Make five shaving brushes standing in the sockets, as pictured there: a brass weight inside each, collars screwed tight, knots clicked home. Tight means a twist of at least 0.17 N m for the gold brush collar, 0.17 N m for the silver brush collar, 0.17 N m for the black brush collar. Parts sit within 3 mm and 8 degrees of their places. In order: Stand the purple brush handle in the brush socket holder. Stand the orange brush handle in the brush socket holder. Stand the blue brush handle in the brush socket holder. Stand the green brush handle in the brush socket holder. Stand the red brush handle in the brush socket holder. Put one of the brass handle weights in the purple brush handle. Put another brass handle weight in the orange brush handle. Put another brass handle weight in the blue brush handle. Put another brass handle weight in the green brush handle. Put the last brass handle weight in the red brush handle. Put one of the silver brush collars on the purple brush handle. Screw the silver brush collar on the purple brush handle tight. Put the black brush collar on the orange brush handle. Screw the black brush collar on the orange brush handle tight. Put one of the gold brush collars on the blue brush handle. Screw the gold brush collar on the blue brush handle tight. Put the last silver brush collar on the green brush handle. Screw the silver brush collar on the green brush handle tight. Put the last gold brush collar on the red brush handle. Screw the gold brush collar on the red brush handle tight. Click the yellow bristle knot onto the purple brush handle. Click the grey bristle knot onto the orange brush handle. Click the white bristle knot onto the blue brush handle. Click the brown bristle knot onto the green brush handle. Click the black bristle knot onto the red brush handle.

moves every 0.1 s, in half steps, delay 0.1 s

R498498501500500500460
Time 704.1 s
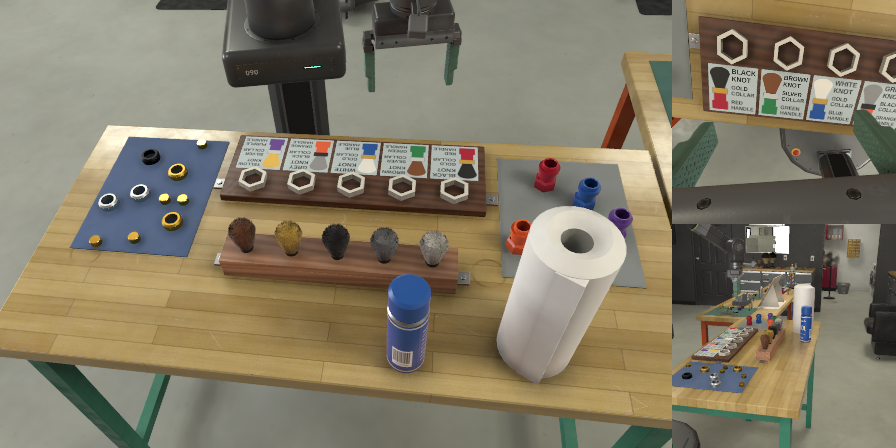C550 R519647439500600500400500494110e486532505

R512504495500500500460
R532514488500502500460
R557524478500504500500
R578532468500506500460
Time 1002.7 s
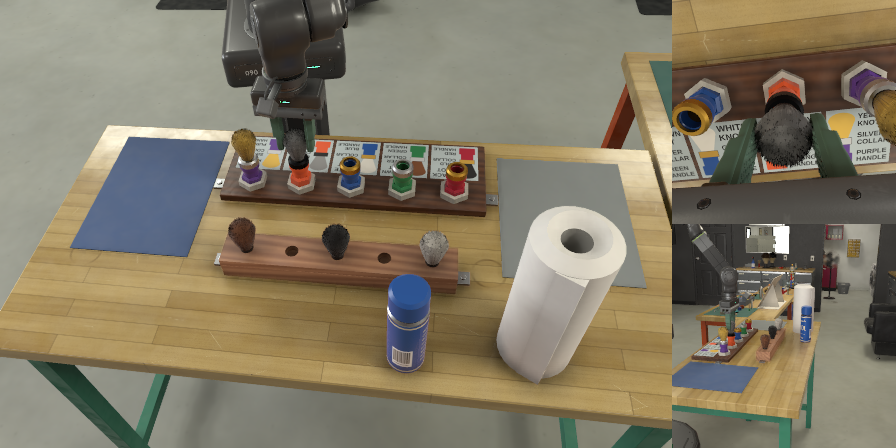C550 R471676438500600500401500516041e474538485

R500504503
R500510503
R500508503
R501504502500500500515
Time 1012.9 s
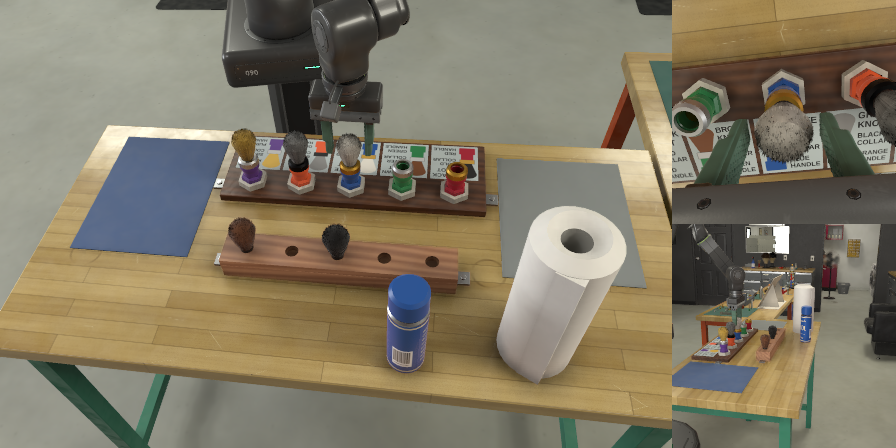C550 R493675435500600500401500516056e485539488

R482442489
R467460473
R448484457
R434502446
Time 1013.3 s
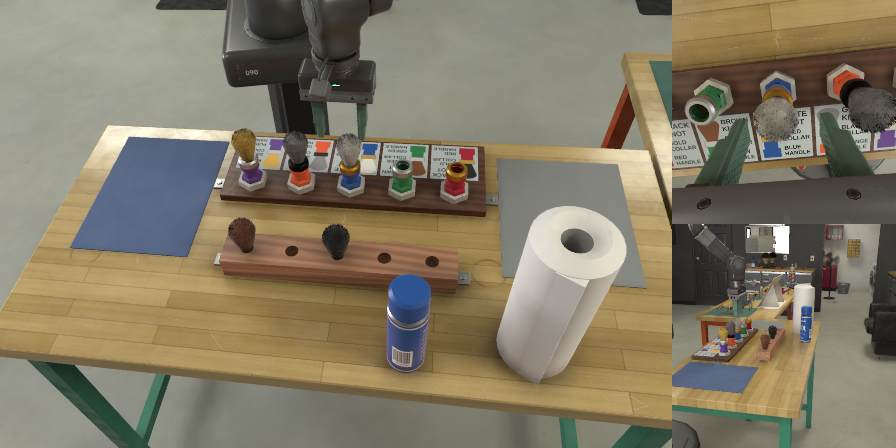C550 R488665431500600500401500516056e479536490

R428510440
R426514437
R424514438
R424514438
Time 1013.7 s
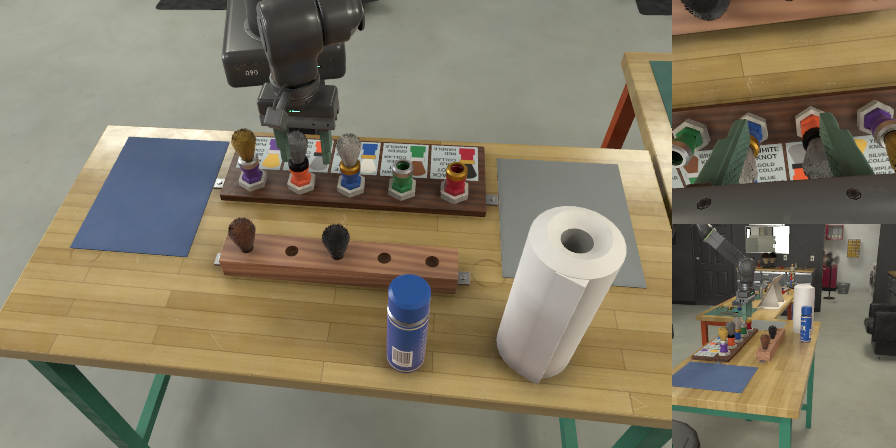C550 R475667419500600500401500516056e474540481

R426514440
R428514440
R431512443
R446508454
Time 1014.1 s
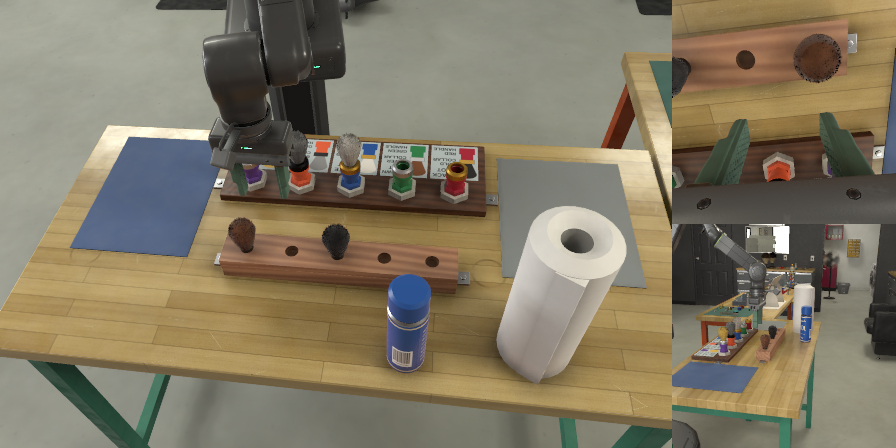C550 R456671403500600500401500516056e465549468

R463506471
R481502487
hold
hold
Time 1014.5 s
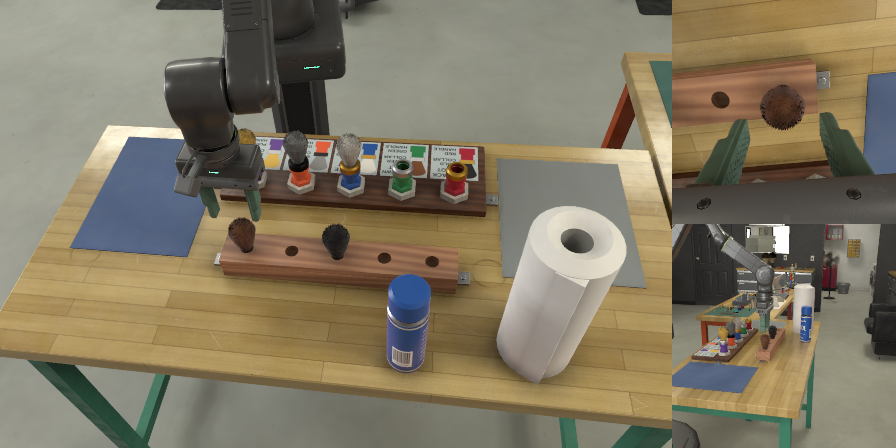C550 R449672397500600500401500516056e462551465

hold
hold
R504500502
hold
hold
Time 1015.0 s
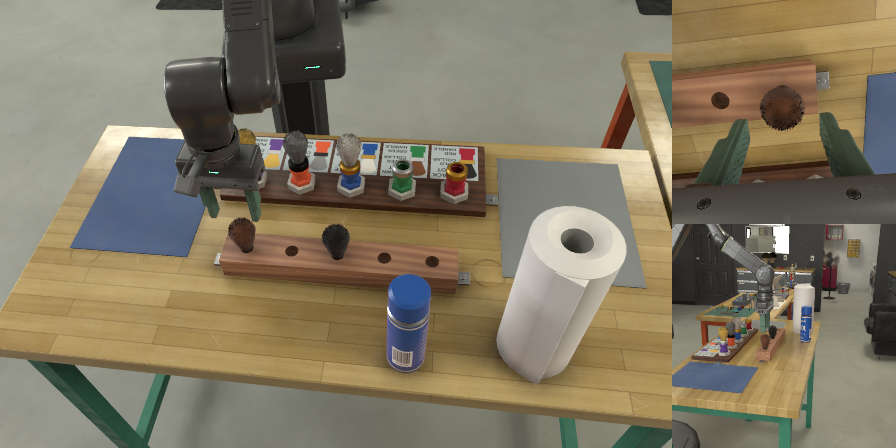C550 R450672397500600500401500516056e462551465

R501498502
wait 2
R500518503
R501538504
R500550503
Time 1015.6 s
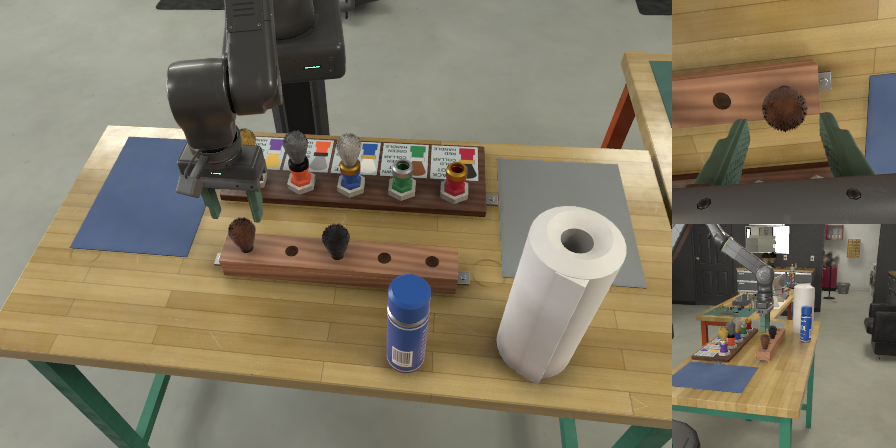C550 R450674397500600500401500516056e462552464

R501548502
R500538503
R500522503500500500479
R500510503
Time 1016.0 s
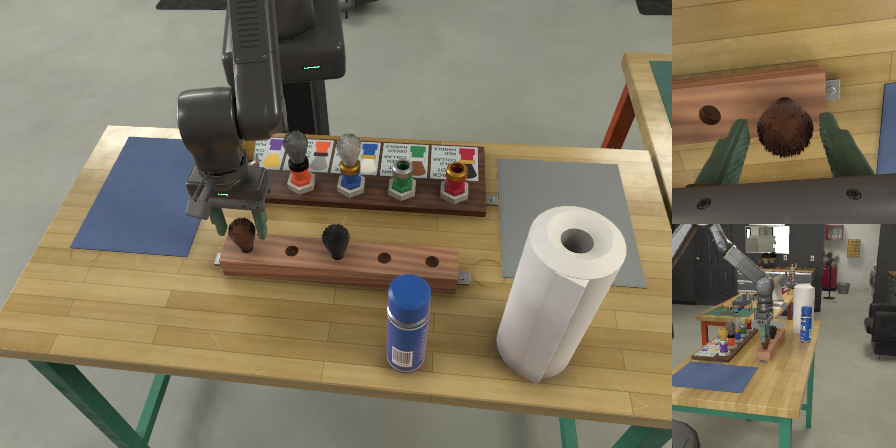C550 R450684397500600500401500516056e463557459

R500504500
hold
hold
hold
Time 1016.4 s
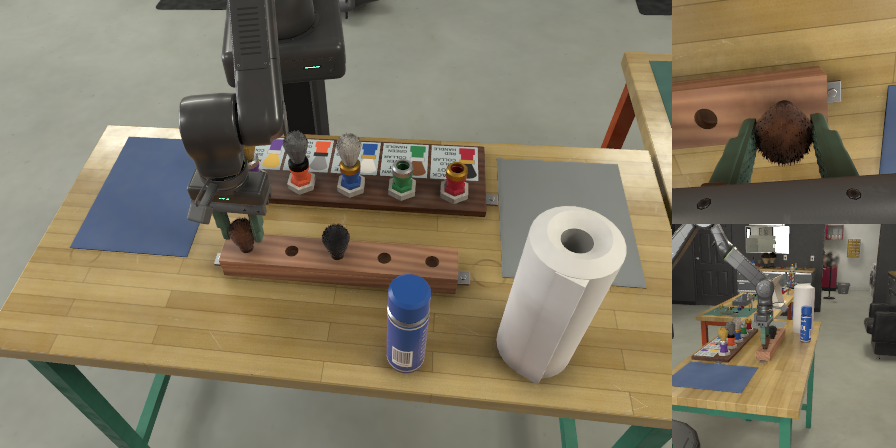C550 R450685397500600500401500516041e463558458

R501500502500500500491
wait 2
R503476503
R507452505
R524438516
R546438527
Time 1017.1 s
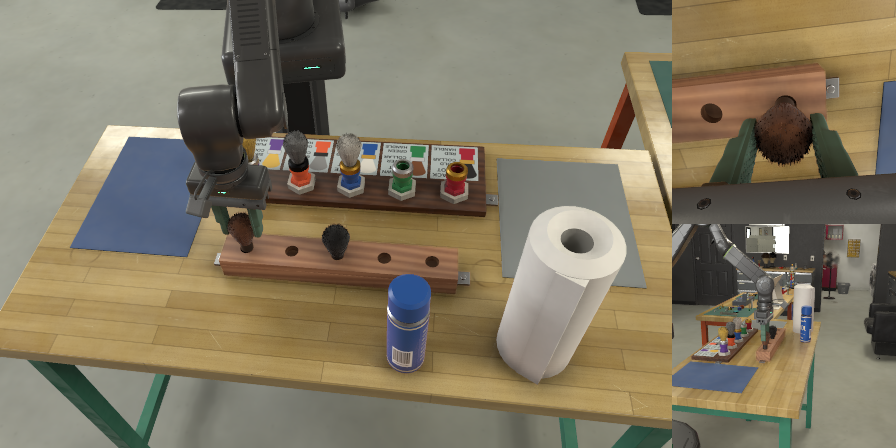C550 R451679398500600500401500516041e464553463

R567446535
R583456542
R590462547
R590464547
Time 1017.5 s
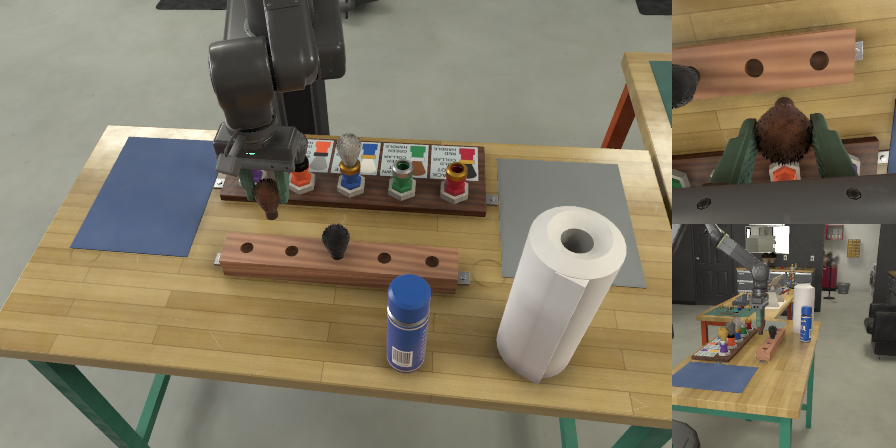C550 R467668406500600500401500516041e472544475

R587464547
R587464547
R590466547
R590470547
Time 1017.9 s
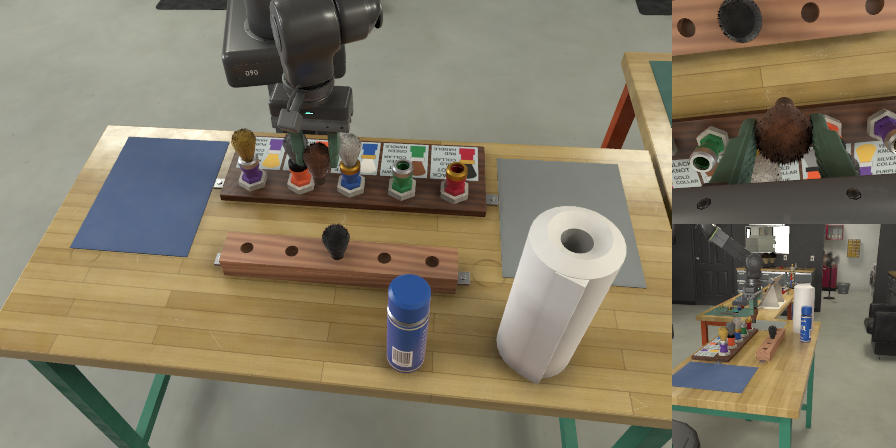C550 R484661415500600500401500516041e478540483

R587492547
R586516545
R580540542
R569552538
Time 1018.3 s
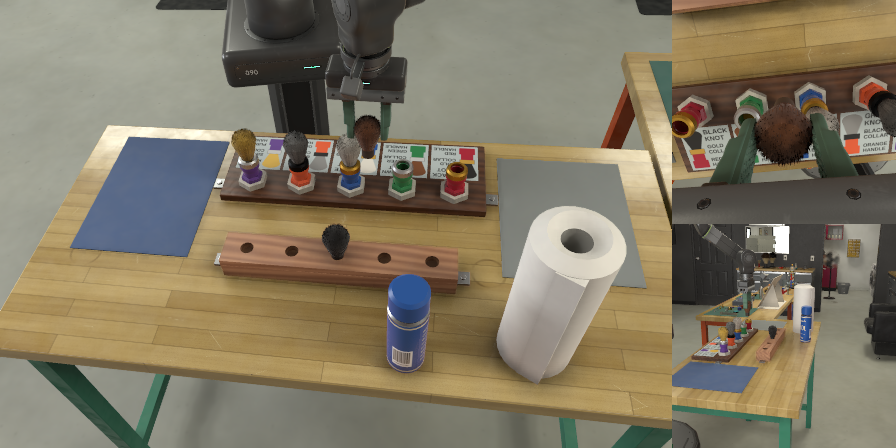C550 R506661426500600500401500516041e488538490

R553548529
R535536520
R515518511
hold
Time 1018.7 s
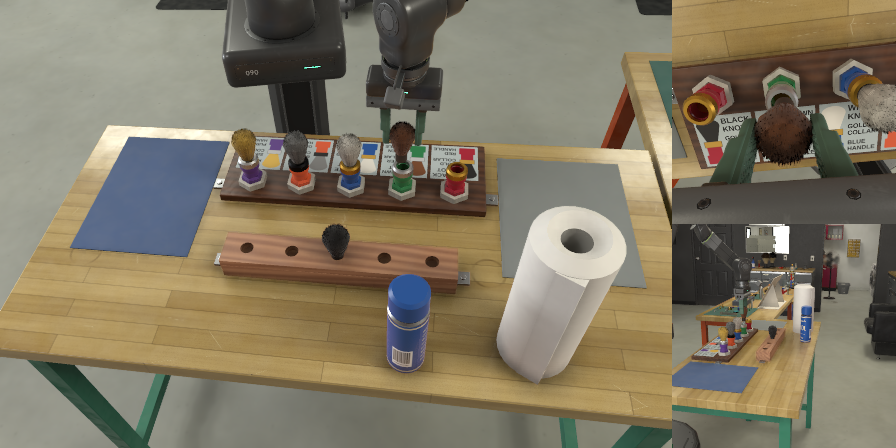C550 R517670432500600500401500516041e495542489

hold
hold
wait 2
R496498501
hold
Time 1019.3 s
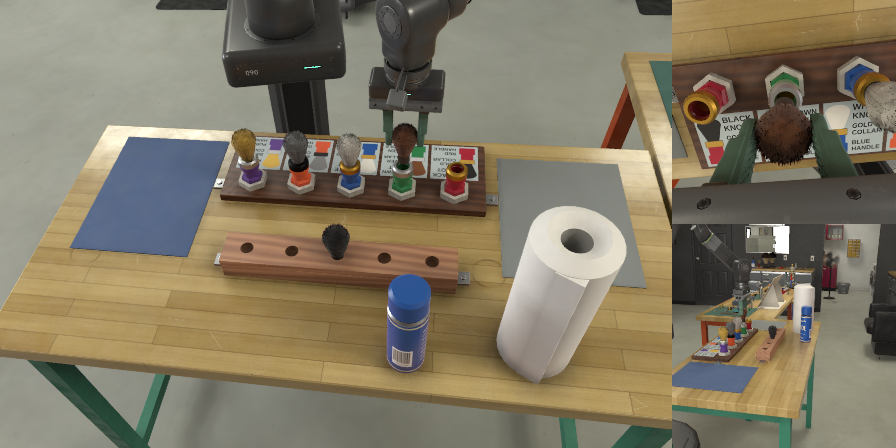C550 R517670432500600500401500516041e495542489

hold
hold
R498514501
R498528504
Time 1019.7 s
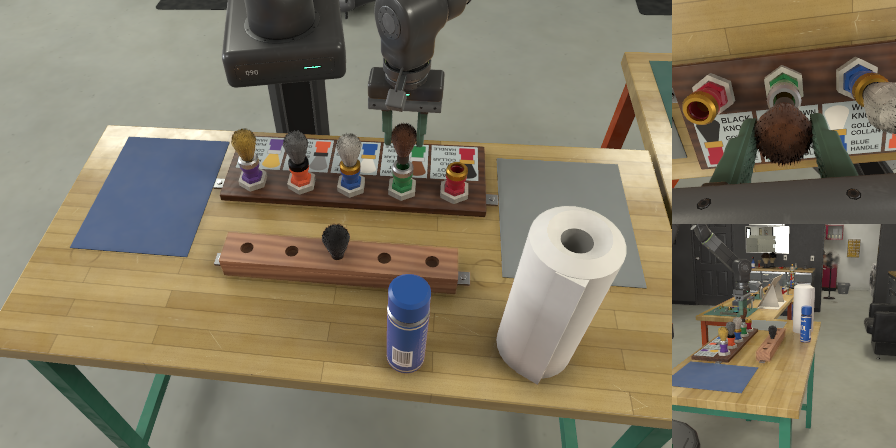C550 R516672432500600500401500516041e495542488

R500532503
R498528501
R498524501
R497522503
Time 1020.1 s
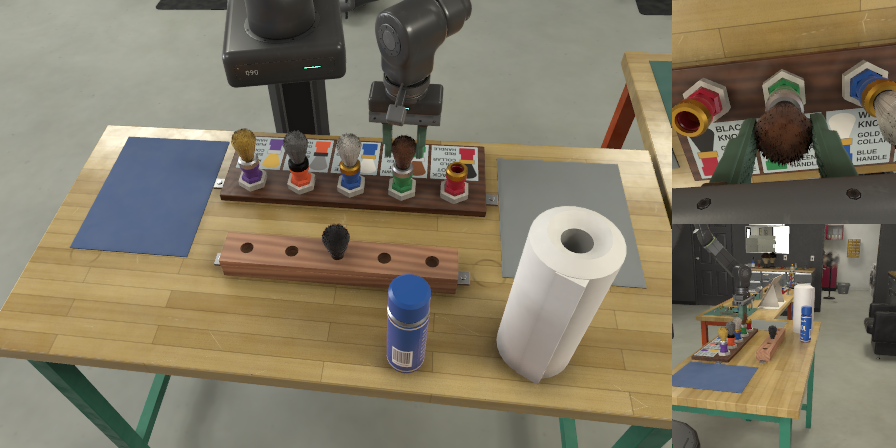C550 R517678432500600500401500516041e498545485

R498524501
R498530501
R498532501
R498530501
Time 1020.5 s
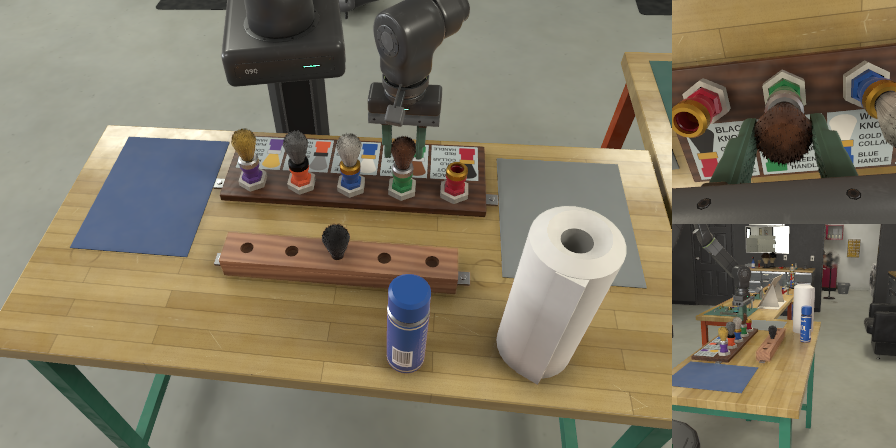C550 R517678432501600500401501516041e498545484

R498522501
R498510501
R498500501
R498490501
R497488503
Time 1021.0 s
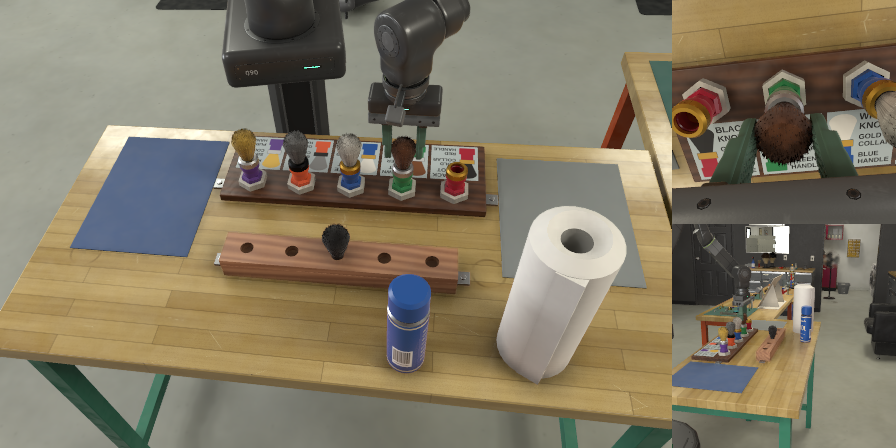C550 R517678432500600500401500516041e497545485

hold
hold
hold
R498502501
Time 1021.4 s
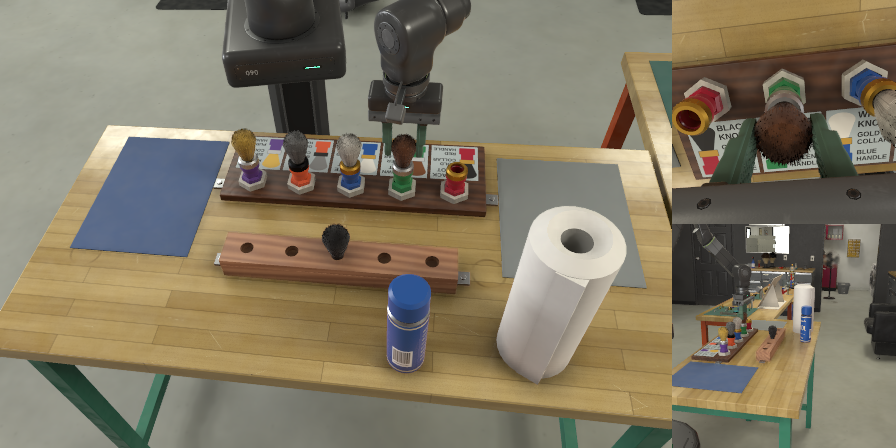C550 R517677432500600500401500516041e497544486

R498506501
R497508503
R497504503500500500515
hold
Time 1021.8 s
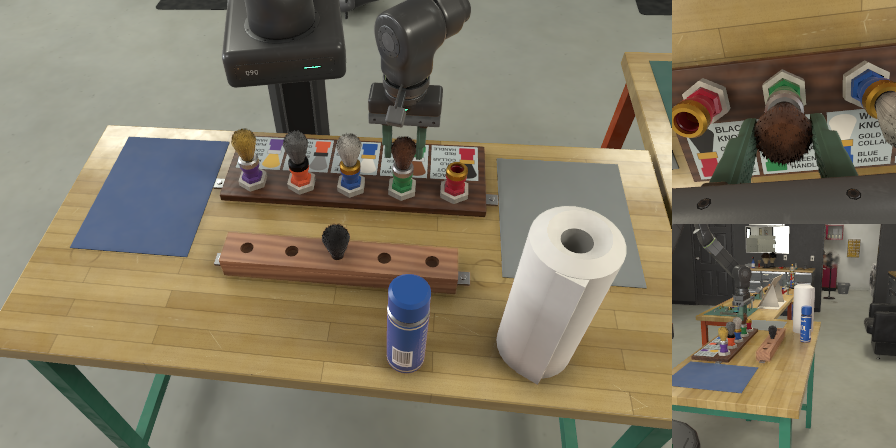C550 R517678432501600500401500516041e498545485

R498502501
hold
hold
hold
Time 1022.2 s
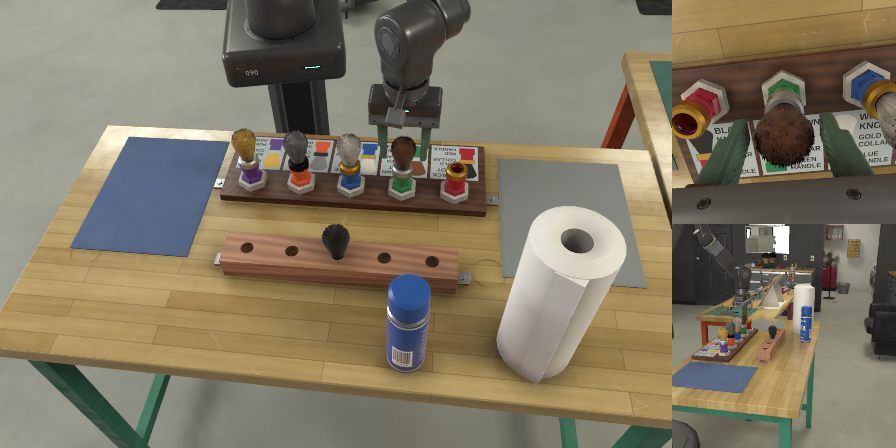C550 R517678432500600500401500516056e498545485

R498494501
R497476503
R496456501
R493442495
R486440483
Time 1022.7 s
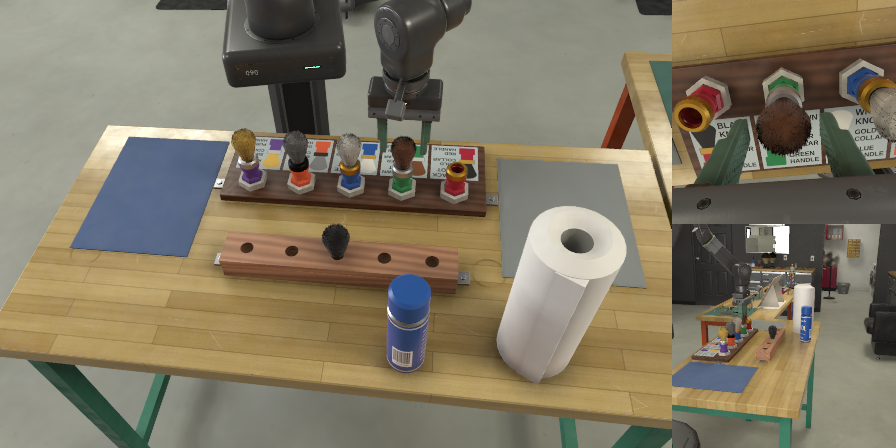C550 R516673432500600500401500516056e496543487

R469462463
R455488444
R445506429
R440514423
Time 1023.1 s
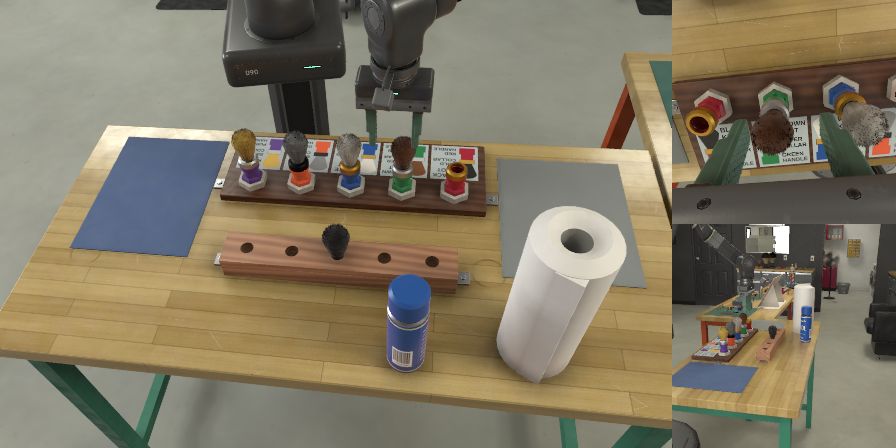C550 R509665422500600501401500516056e489543484

R438516421
R438516421
R440516423
R444516427
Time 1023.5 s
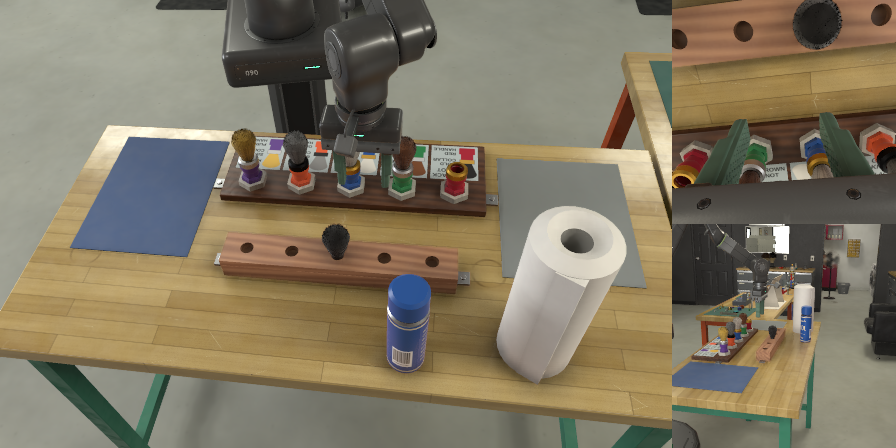C550 R498669406500600501401500516056e486548474

R455512441
R469506461
R483502483
hold
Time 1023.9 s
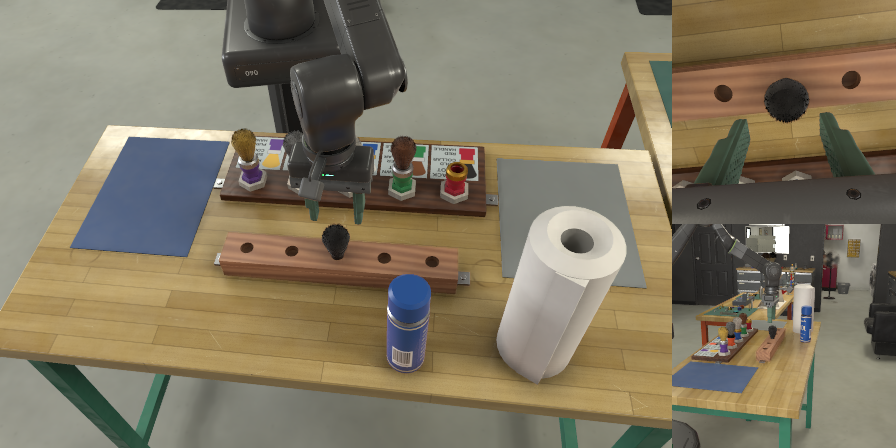C550 R487672392500600501401500516056e481555464

hold
hold
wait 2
R501498502
hold
